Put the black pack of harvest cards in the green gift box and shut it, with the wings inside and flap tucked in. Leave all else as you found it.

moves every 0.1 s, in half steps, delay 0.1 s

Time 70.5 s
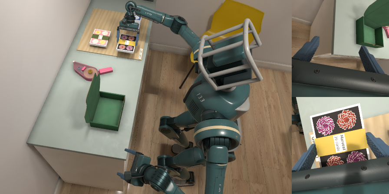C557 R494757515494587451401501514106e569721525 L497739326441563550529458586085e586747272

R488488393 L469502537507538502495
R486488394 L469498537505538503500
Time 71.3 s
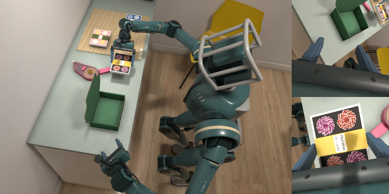C557 R489753468494587451401501514106e561725520 L482738342476557578573457554067e560742277

R488490393 L468488533499536511494
R486494394 L466486534497536511500
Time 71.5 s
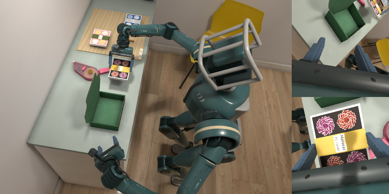C557 R487752457494587451401501514106e556725517 L479736346485557581581460543062e552743282

R485496396 L466484536495534514495
R487500396 L464480536493534514500
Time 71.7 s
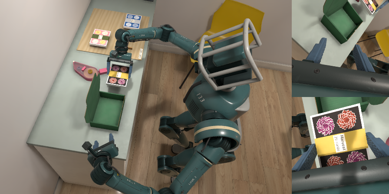C557 R486751448494587451401501514106e550726512 L476735349492557582586463534060e544742288

R486502394 L462478535491534515493
R484504394 L458476536490532517500
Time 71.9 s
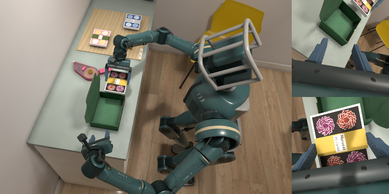C557 R484751433494587451401501514106e544727506 L471733354502559581593470520051e536739294

R484504394 L456474537491530519494
R483504399 L454468539489528522500e449430557
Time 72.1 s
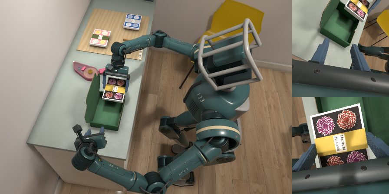C557 R482752422494587451401501514106e539727500 L467730358508562578597477509044e529733301

R484508407 L453466540487526522500e459420556
R485514427 L453464535486520524500e462424560
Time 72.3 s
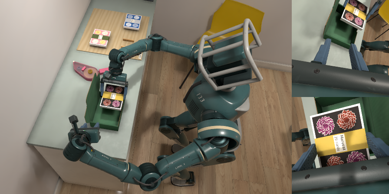C557 R481753411494587451401501514106e534727492 L462727362511566574599485499042e523726307

R485520450 L457466532487516522500
R487520474 L467474525490512517500
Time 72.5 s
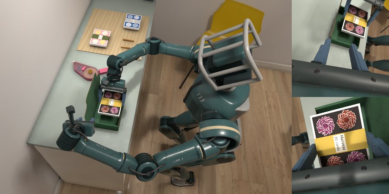C557 R479755404494587451401501514106e531727485 L457723366510571570599493492042e519717314

R492516492 L477482516493508512500
R498508499 L487492507498502507500
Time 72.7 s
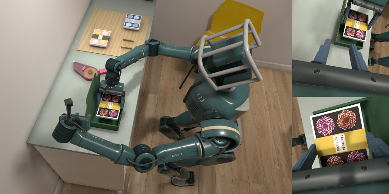C557 R478757401494587451401501514106e530728482 L454720369510574567599498487042e517711320

hold
hold
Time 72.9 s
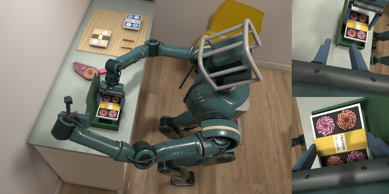C557 R477757401494587451401501514106e530728482 L453720369509574567599500487042e516708322

hold
R495506503
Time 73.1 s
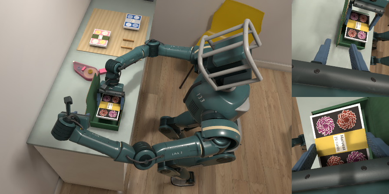C557 R477757401494587451401500514106e530728482 L453720369509574567599500487042e516709322

R491514506
R489526505498500499500
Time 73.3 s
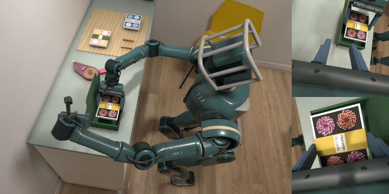C557 R477758402494587451401500514106e530728482 L453720369508574567599500487042e516709322

R491534505
R495542503
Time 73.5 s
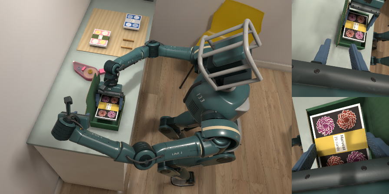C557 R476762402494586450401501514106e530730482 L453720369508574567599500487042e516709322

R498546501
R500542500
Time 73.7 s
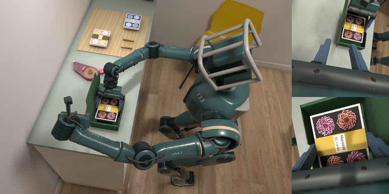C557 R475766403494586450401501514106e531732482 L453720369508574567599500487042e516709322

R500534500
R498522501
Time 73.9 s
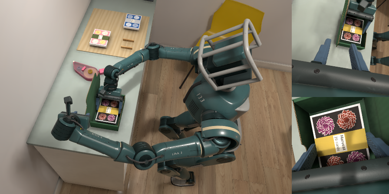C557 R475771402494586450401501514106e531734482 L453720369508574567599500487042e516709322

R500514500
R500506500
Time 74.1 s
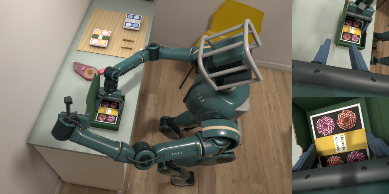C557 R475773402494586450401501514106e532735482 L453720369508574567599500487042e516709322

R500502500501500502510
hold
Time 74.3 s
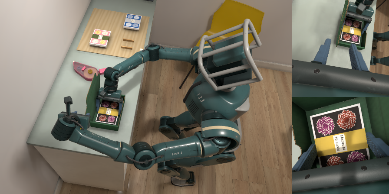C557 R475774402494586450401501514106e532736482 L453720369508574567599500487042e516709322

R501500502500500500500
hold
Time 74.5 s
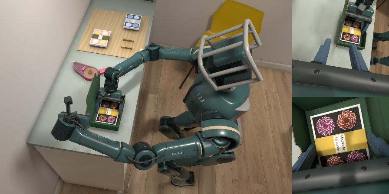C557 R475774402493586450401500514110e532736482 L453720369508574567599500487042e516709322

hold
hold
R500492500
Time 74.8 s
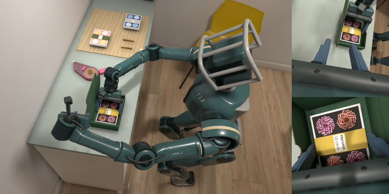C557 R475774403494586450401501514110e532736482 L453720369508574567599500487042e516709322

R502480499
R501462498
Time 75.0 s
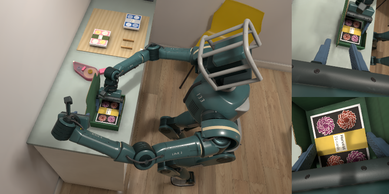C557 R475773403494586450401501514110e532735482 L453720369508574567599500487042e516709322

R502448499
R504432499
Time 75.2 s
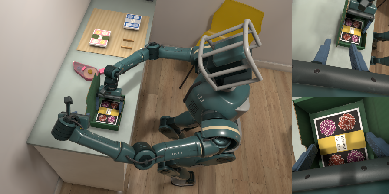C557 R475768402494586450401501514110e531734482 L453720369508574567599500487042e516709322

R508422500500500500494
R511414501
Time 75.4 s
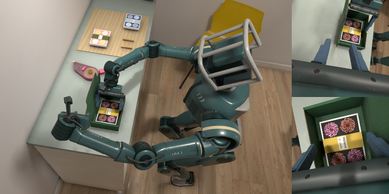C557 R476760402493586450401501514110e530730482 L453720369508574567599500487042e516709322

R513408501500500500470
R508404500498498501500
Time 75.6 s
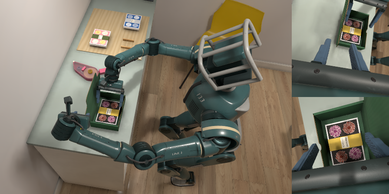C557 R477750403493586450401500514100e530726483 L453720369508574567599500487042e516709322

R499402498494498500461
R486402495490500501500
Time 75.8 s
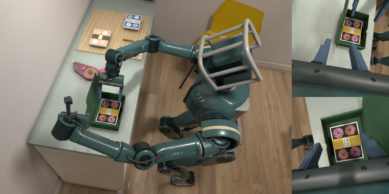C557 R478742403493586449401500514086e529721482 L453720369508574567599500487042e516709322

R476402494488500501463 L501502502
R469404492488500501500 L502508508
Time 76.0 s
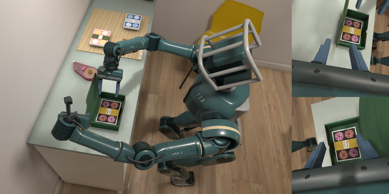C557 R476729402493583445401501514064e528716481 L453720369508574567599500487042e516709322

R463408491488500501500 L502518516
R453426494488500503500 L502532531
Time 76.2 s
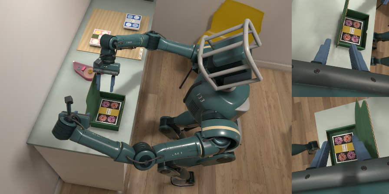C557 R472718401493581442401501514046e526710477 L453721370508574567599500487042e516710322

R444450498490502503500 L503544543500502500500
R445484502 L505554550
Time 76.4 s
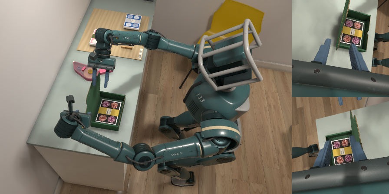C557 R466711401492578438401501514040e525705473 L453725374508574567599500487042e516712322

R453514504498500501500 L506558554
R469534502 L506556552
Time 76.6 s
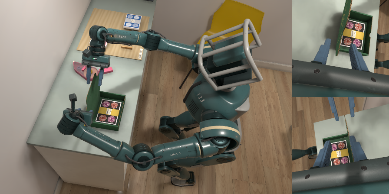C557 R461710401492577437401501514040e525701467 L454731380509574567599500487042e516716323

R486542502 L505550548
R496536501 L503536536500502500500
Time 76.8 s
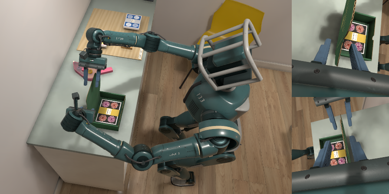C557 R458714401492577437401501513040e524701465 L454737386509574567599500487042e516721325

R501524502 L502522522
R502512499 L501510510
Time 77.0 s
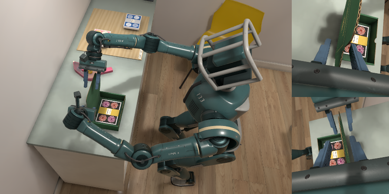C557 R458718401492577437401501514040e524704466 L455740389510574566599500486042e516723326

hold
R500500500
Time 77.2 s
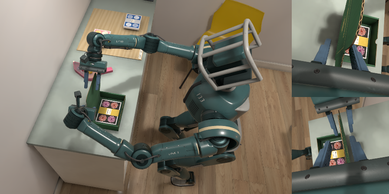C557 R458719401492577437401501514040e524705467 L455741390510574567599500486042e516724327

hold
L500500500500500500488
L502500499
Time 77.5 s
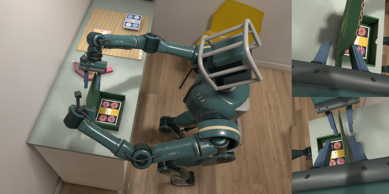C557 R458719401492577437401501514040e524705467 L455741390510574567599500486042e516724327

L502500501499500498462
hold
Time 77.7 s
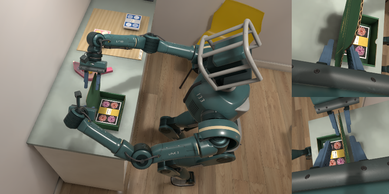C557 R458719401492577437401501514040e524705467 L455741390510574566599500486026e516724327

hold
hold
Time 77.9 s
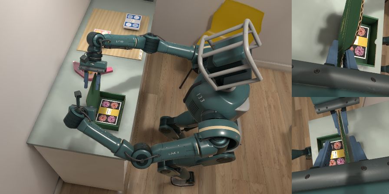C557 R458719401492577437401501514040e524705467 L455741390510574566599499486008e516724327

hold
hold
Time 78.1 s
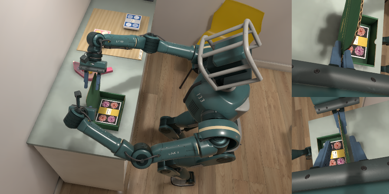C557 R458719401492577437401501514040e524705467 L455741390510574566599499486002e516724327

R502500499
R508500498
R518502497498502501500
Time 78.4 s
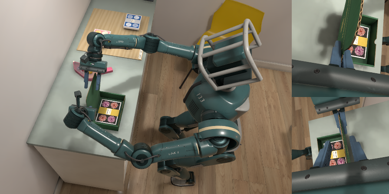C557 R458719401492577437401501514040e524705467 L455741390510574566599499486002e516724327

R532504496
R541508497
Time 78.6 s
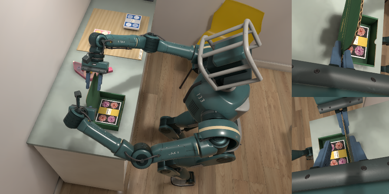C557 R461719401491577437401501515040e524707469 L455741390510574566599499486002e516724327

R542516495
R540528494 L499500498
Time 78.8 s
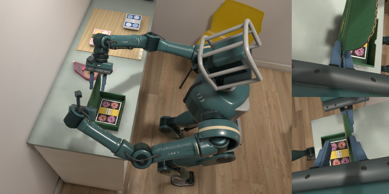C557 R465720400490577436401500515041e525709473 L455741390510574566599500485002e516724327

R528538495
R518544497
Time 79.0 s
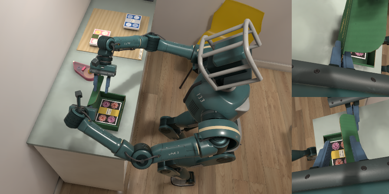C557 R469723400490576436401500515041e526713477 L456741390510574566599500485002e516724327

R508540500
R502528499
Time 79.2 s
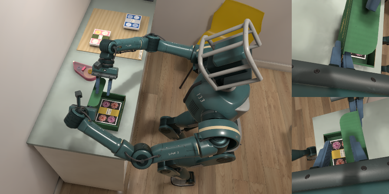C557 R470726400490576436401500515041e527716479 L456741390510574566599500485002e516724327

R500506500502500499500
R498484501
